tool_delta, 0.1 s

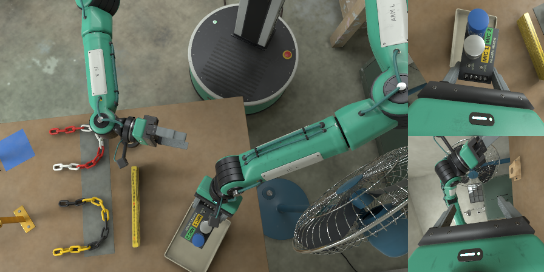R -57 827 168, 98 1 -22, -1 100 0, 102. L 12 923 -12, -25 88 -40, -86 -2 51, 70. Camera 1801, 0 98 21, 100 0 0

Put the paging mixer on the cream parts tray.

R500500500 L523493517501501499490
